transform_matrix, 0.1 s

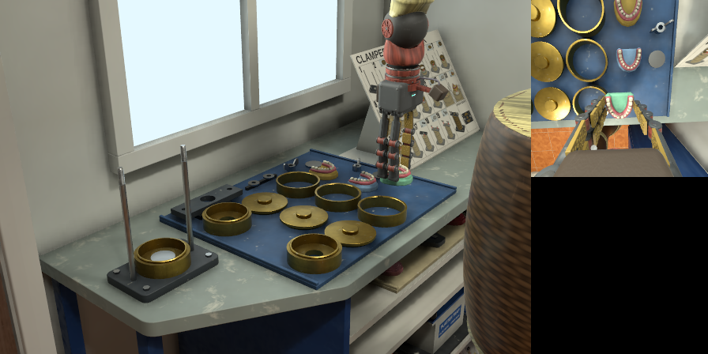R 487 -183 94, 1 -1 -100, 9 -100 1, 55. Base. Camera -200 819 568, 68 -63 -38, -69 -73 -3
matrix: 0.996 0.088 0.008 0.487 0.088 -0.996 -0.011 -0.183 0.007 0.012 -1.000 0.094; gripper: 0.055
base: 0.000 0.000 0.000

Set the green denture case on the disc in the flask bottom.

matrix: 0.996 0.088 0.005 0.499 0.088 -0.996 -0.007 -0.135 0.004 0.008 -1.000 0.117; gripper: 0.046
